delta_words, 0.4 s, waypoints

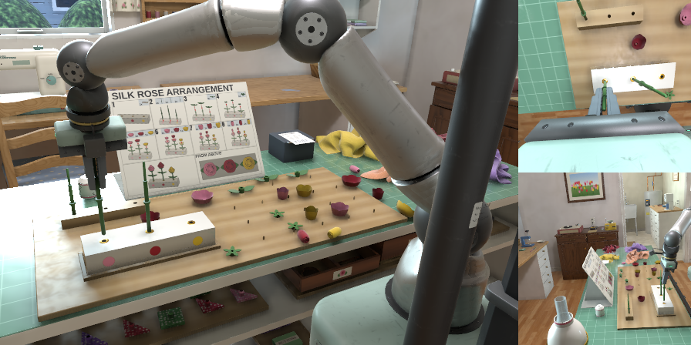R -293 335 728, -8 98 16, 89 0 45, 7. Camera 526, 1 39 92, 100 -3 0

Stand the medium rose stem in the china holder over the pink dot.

R left 1 down 8 tipnear 1 open 1
